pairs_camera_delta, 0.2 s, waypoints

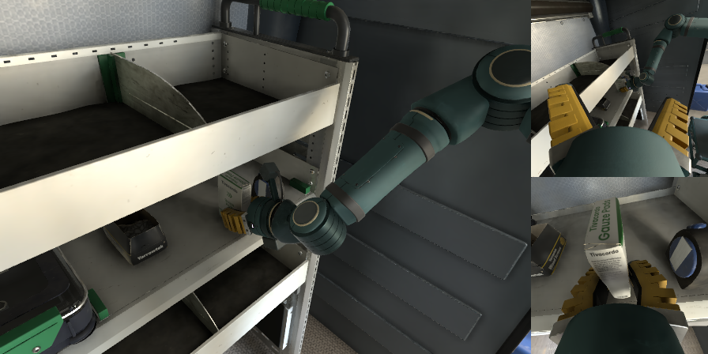R -52 68 658, -67 -4 74, 70 -36 62, 25. L -131 60 119, 30 -44 84, 83 56 0, 87. Camera 1261, 5 -84 -54

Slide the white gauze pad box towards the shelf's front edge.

R: position x=+0 y=+0 z=+0 grip=+21 | L: position x=+0 y=+0 z=+0 grip=+1
